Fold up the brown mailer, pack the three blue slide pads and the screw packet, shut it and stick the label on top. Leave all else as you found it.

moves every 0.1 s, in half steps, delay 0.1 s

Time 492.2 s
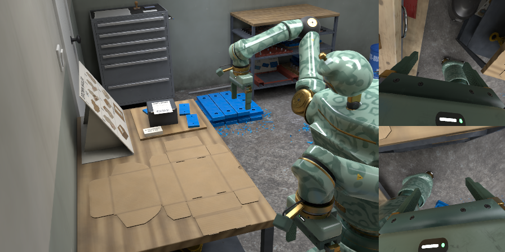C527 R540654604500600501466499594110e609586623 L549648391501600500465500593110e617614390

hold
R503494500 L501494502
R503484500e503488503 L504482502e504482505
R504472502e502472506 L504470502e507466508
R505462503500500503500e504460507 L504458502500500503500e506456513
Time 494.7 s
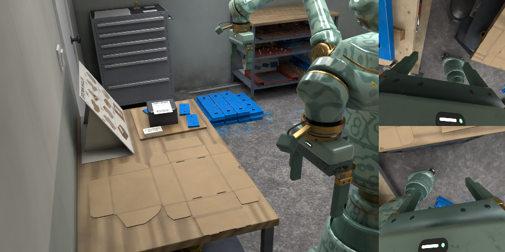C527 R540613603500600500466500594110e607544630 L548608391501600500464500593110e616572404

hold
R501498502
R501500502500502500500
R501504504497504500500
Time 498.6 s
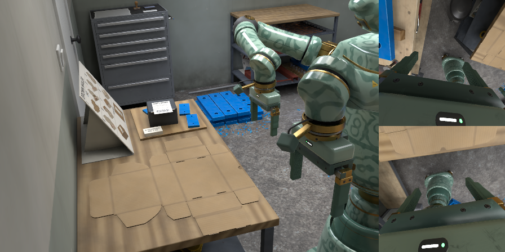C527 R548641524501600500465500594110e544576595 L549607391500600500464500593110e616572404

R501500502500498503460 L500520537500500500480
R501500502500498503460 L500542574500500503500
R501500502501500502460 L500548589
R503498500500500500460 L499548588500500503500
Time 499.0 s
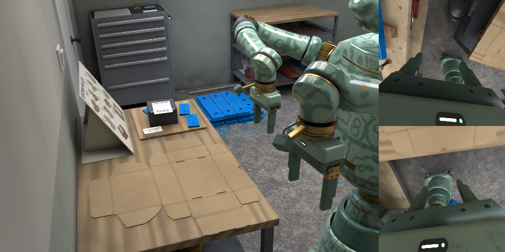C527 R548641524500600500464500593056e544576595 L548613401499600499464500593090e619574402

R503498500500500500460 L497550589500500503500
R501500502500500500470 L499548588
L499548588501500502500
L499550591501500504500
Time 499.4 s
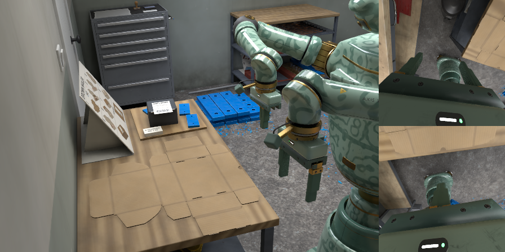C527 R549641524500600500464500593000e544576595 L548624420498600498464501593090e618576401

L497548589
L499548588500502503500
L499548588
L499548588500500503500
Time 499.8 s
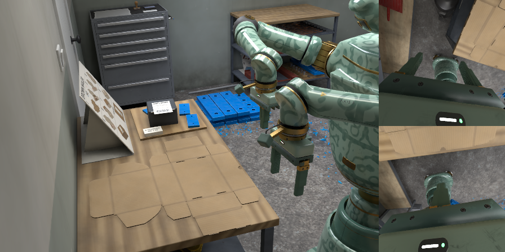C527 R549641524500600500464500593000e544576595 L547637442496600498465501594090e611579405

L499546582
L499540572503500503500
L499526548
L501510523
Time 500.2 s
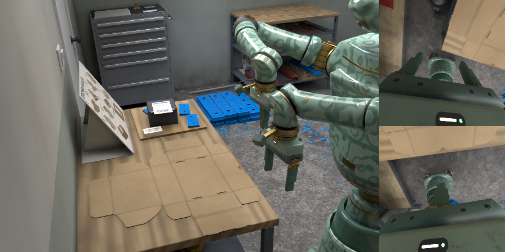C527 R549641524500600500464500593000e544576595 L547645456494600498465500594090e605581410

hold
L501500502
L500500500498500501500
hold
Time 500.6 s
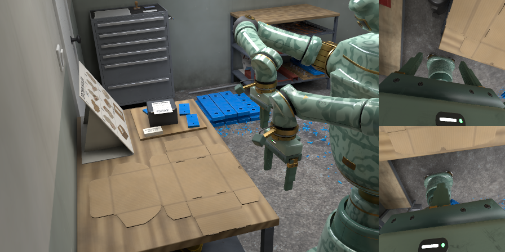C527 R549641524499600500464500593000e544576595 L547646458494600498465500594090e603582411

L500498500500500500500
hold
hold
B502497499
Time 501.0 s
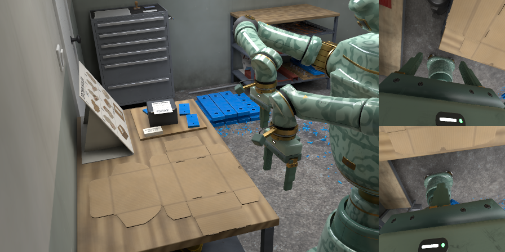C527 R549641524500600500464500593000e544576595 L547646458494600498465500594090e603582411

B505493498
L500500503 B509488496
B512483494
B515478493
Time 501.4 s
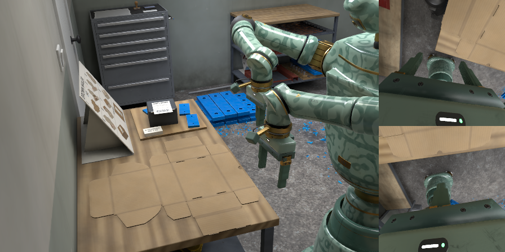C527 R543641528499600500465500594000e539576600 L541646462493600498466500594090e597582415

B518475491
B520472490
B521469490
B522468489
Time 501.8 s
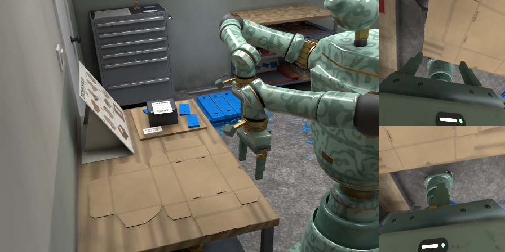C527 R533641539499600500468500595000e532576608 L529646473494600498468500595090e585582422

B523468489
B522468489
B522468489
B521471490
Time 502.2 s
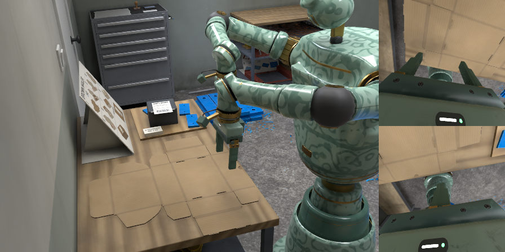C527 R519641553500600500471500596000e521576623 L513646487493600498471500596090e568582435

B518474491
B516477492
B513481494
B510486495
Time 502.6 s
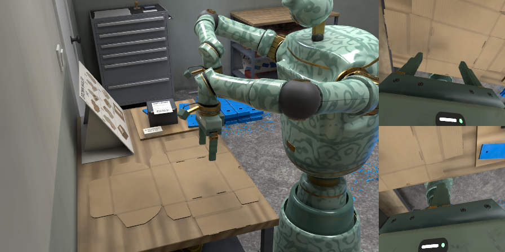C527 R509641564500600500474500596000e512576635 L501646499493600498474500597090e553582446

B507491497
hold
hold
hold
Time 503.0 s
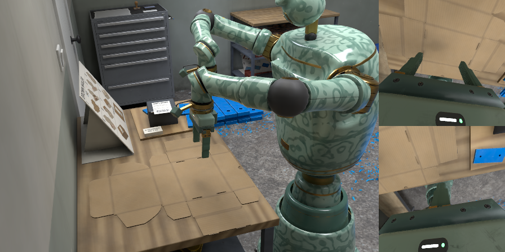C527 R506641568500600500474500597000e509576639 L497646502494600498475500597090e548582449

hold
hold
R500540500 L502542499
R500582500 L503586495
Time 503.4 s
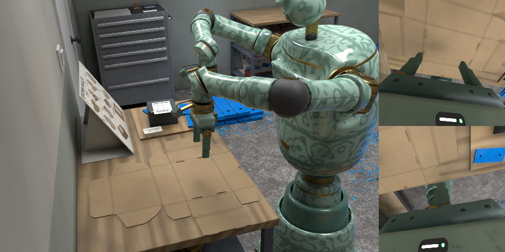C527 R506642567499600500474500597000e509576639 L497647502493600498475500597090e548582449

R498598501 L502602493
R498596501 L502598493
R501596502497500500500 L505586496
R501588502 L503570497
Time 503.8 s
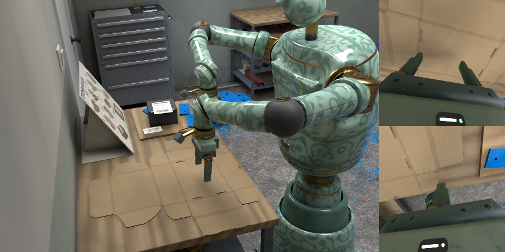C527 R506666568500600500474500597000e504591637 L498671500494600498475500597090e546597448

R498554501 L500550500
L500538500
L502520499
L502516499
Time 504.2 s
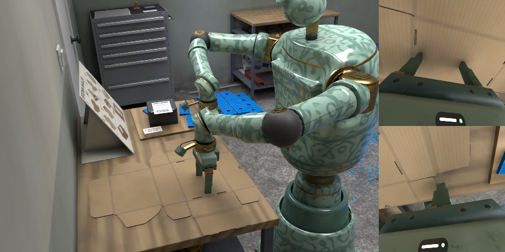C527 R506673568500600500474500597000e503596637 L498678500493600498475500597090e546601449

hold
hold
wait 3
R496500498
hold
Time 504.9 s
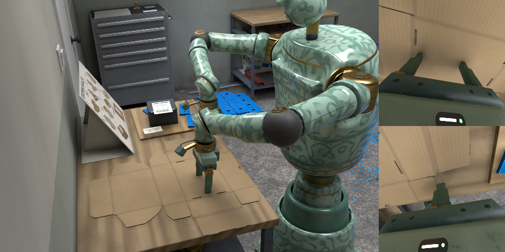C527 R506673568500600500474500597000e504596637 L498678500493600498475500597090e545601449

hold
hold
R497522497502502499500 L503518500
R497542497 L502520499
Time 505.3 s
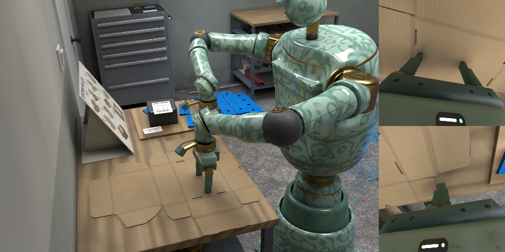C527 R505674568500600500474500597000e503596637 L498678500493600498475501597090e545601449

R497532497
R499514496
R501508489
R501506483
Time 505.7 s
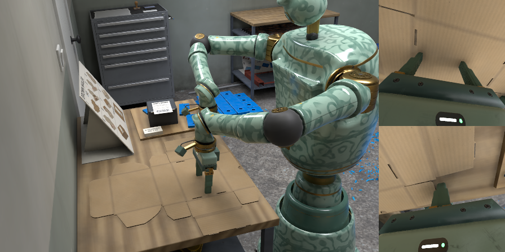C527 R505679567500600501475499597000e503600635 L498678500493600498475501597090e545601449

R503498482
R499488490
R501476492
R501472489
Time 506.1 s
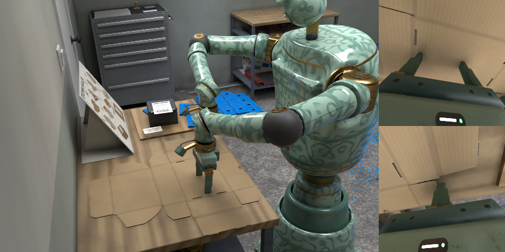C527 R506677566500600501475499597000e502599633 L498678500493600498475501597090e545601449

R503472485
R501480486
R497516503
R492548518
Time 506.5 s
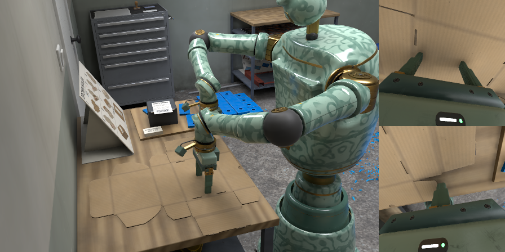C527 R506673565500600501475499597000e502595632 L498678500493600498475501597090e545601449

R495540510
R502512493496500498500
R503496485485500495500
R504484483471500491500
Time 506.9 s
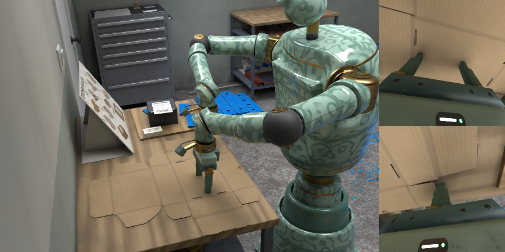C527 R506679566501600498475502597000e503600634 L498678500493600498475500597090e545601449

R501474486464500492500
R503470482462500490500
R503472476465500490500
R507476468469500492500
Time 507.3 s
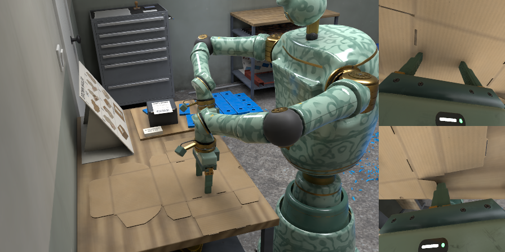C527 R506674563507596473476528593000e507604646 L498678500493600498475501597090e546601449

R511474446479500494500
R517476425
R520490419507500502500
R520510425517500504500
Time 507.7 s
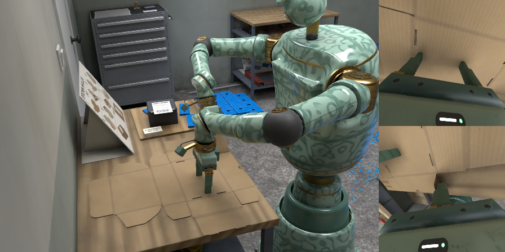C527 R510669549510593465477537590000e504604639 L498678500493600498475501597090e545601449

R516530436525500508500
R512544450531500508500
R508540469521500506500
R504526486508500503500
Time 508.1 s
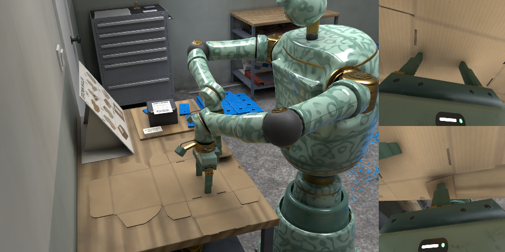C527 R513676539505598482475519595000e500602620 L498678500493600498475500597090e545601449

R500512497
hold
L503522500
R498506501497500497500
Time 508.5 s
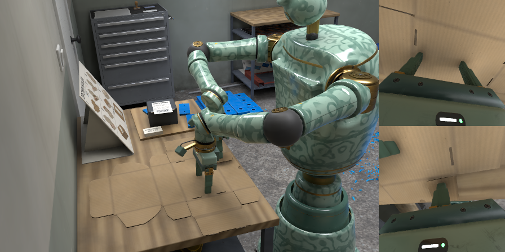C527 R513677538504599483475517595000e500602615 L498678500493600498475501597090e545601449

R495482515485500495500
R489456536475500492500
R481452558472500492500
R475468566475500492500
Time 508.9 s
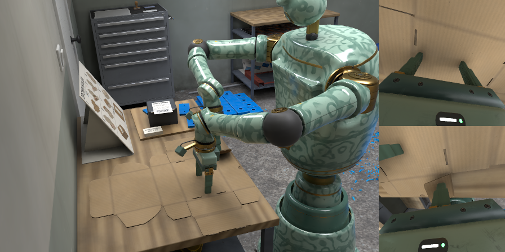C527 R511671543507596471476530592000e501603626 L498678500493600498475501597090e545601449

R454490557
R432506540503500500500
R415510518514500504500
R402512505521500506500
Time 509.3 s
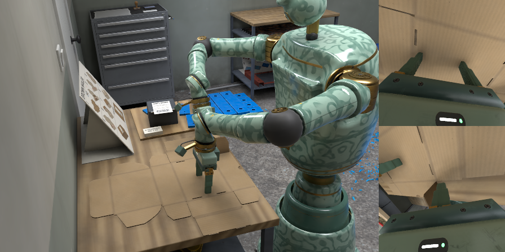C527 R500669554509594466477535591000e506605643 L498678500493600498475501597090e546601449

R398512501524500506500
R398510498524500506500
R397510499525500508500
R399510499525500508500
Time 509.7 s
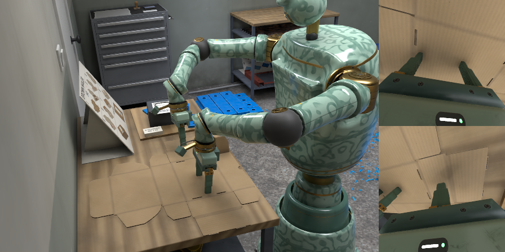C527 R478672555506598482475518595000e502603632 L498678500493600498475501597090e545601449

R401510498523500509500
R412508499521500509500
R442506500512500505500
R470504499505500503500
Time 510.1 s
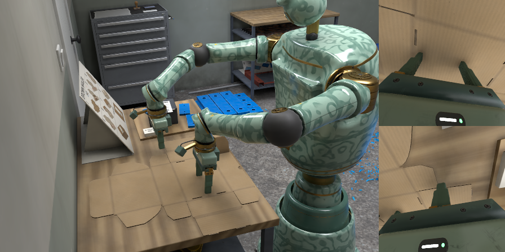C527 R458673555502600499475502597000e500604612 L498678500493600498475501597090e545601449

R489502499503500503500
hold
hold
hold
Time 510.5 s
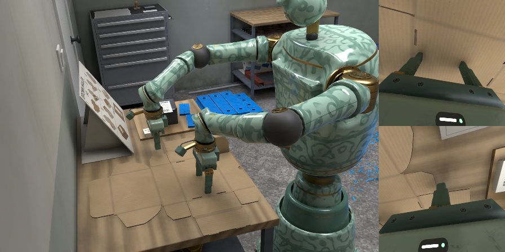C527 R457673555500600500475500597000e500604611 L498678500493600498475501597090e545601449

hold
hold
R499502498
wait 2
R498502501
R500506500
R502522499
R503538497
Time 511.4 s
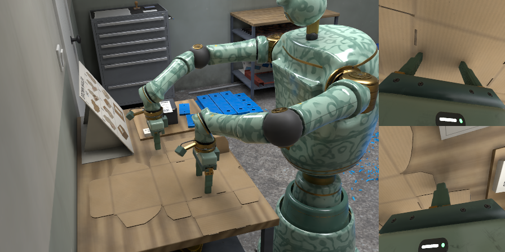C527 R457674556500600500475500597000e500604611 L498678500493600498475501597090e545601449

R502530499
R500516497
R501512492
R503510485
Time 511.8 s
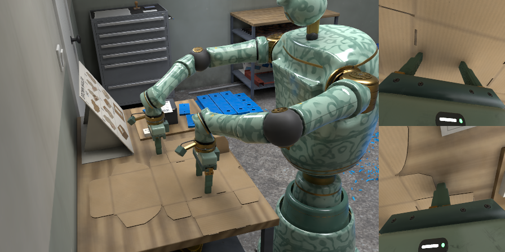C527 R457679555500600500475500597000e500607611 L498678500493600498475501597090e545601449

R503502485
R503492485
R501480492
R501470489
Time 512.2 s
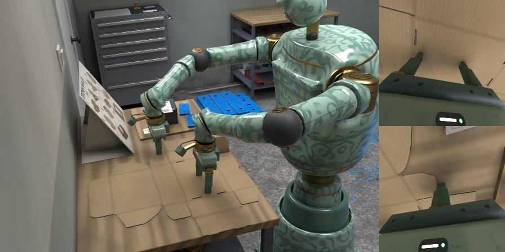C527 R458678554500600501475499597000e500607609 L498678500493600498475501597090e545601449

R503472485
R503480485
R498516501
R493550516
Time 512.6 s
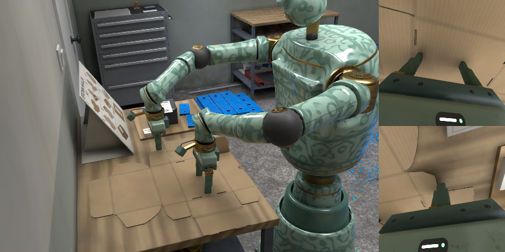C527 R458673553500600501475499597000e500604609 L498678500493600498475501597090e546601449

R497542508
R501512492497500500500
R502498487486500496500
R504486483471500491500
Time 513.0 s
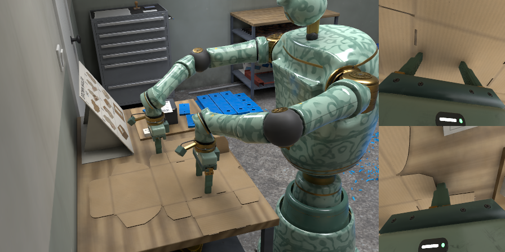C527 R457679555500600500475500597000e500608610 L498678500493600498475501597090e545601449

R501476486465500490500
R502472480462500490500
R505474475465500490500e503506534
R508476467469500492500
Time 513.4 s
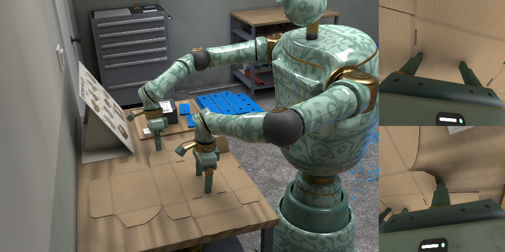C527 R458674552507596474476527593000e500610621 L498678500493600498474501597090e546601449

R514474443479500494500
R520478422
R520492419507500502500
R518512426517500504500
